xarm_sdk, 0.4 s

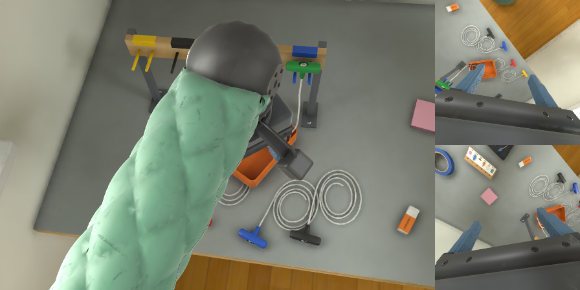R 596 -372 375, 0 0 -100, 0 100 0, 110. L 673 25 413, -3 2 -100, 22 98 1, 86. Camera 483 170 958, 39 -23 -89, -65 -75 -9
right.set_servo_cartesian([595.6, -371.5, 375.4, 179.9, -0.2, -180.0])
right.set_gripper_position(850)
left.set_servo_cartesian([673.2, 24.8, 413.0, 179.3, -2.0, 167.3])
left.set_gripper_position(665)

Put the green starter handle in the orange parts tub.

right.set_servo_cartesian([594.6, -370.8, 375.9, 179.8, -0.1, -180.0])
left.set_servo_cartesian([711.1, -56.5, 377.7, 179.1, -2.9, 154.9])
